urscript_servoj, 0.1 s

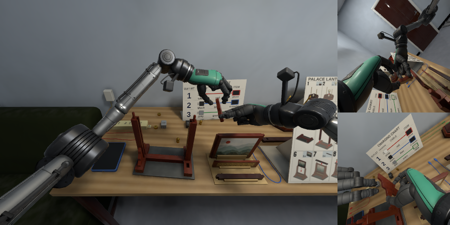R joints 14 65 -1 127 65 -57 100, 502 -210 1059, 30 83 -47, 80 -48 -35, 26, tips 16 18 125, 15 73 125, 7 45 62, -11 43 56, -22 42 51. L joints 73 2 -43 71 94 -71 -57, 508 -172 1117, 10 -50 -86, 28 84 -46, 28, tips 15 -25 124, 24 -68 125, 6 -68 125, -10 -40 66, -21 -39 60. Torso joints 265. Base. Head 0 30. Camera 136 0 1334, 81 0 -59, 0 -100 0
servoj([0.2410, 1.1287, -0.0096, 2.2219, 1.1420, -1.0022, 1.7391]) # right
rq_move(186) # right
set_thumb([0.016, 0.018, 0.125]) # right
set_index([0.015, 0.073, 0.125]) # right
set_middle([0.007, 0.045, 0.062]) # right
set_ring([-0.011, 0.043, 0.056]) # right
set_little([-0.022, 0.042, 0.051]) # right
servoj([1.2824, 0.0385, -0.7583, 1.2423, 1.6441, -1.2437, -0.9998]) # left
rq_move(180) # left
set_thumb([0.015, -0.025, 0.124]) # left
set_index([0.024, -0.068, 0.125]) # left
set_middle([0.006, -0.068, 0.125]) # left
set_ring([-0.010, -0.040, 0.066]) # left
set_little([-0.021, -0.039, 0.060]) # left
set_torso([0.265])
set_base([0.000, 0.000, 0.0000])
set_head([-0.0005, 0.5241])

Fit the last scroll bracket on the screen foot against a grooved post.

servoj([0.2398, 1.1288, -0.0082, 2.2220, 1.1426, -1.0019, 1.7386]) # right
rq_move(225) # right
set_thumb([0.017, 0.034, 0.122]) # right
set_index([0.017, 0.056, 0.121]) # right
set_middle([0.007, 0.044, 0.063]) # right
set_ring([-0.010, 0.043, 0.056]) # right
servoj([1.2423, 0.0181, -0.7674, 1.2154, 1.6381, -1.2197, -1.0336]) # left
rq_move(200) # left
set_thumb([0.015, -0.029, 0.124]) # left
set_index([0.024, -0.063, 0.125]) # left
set_middle([0.006, -0.064, 0.125]) # left
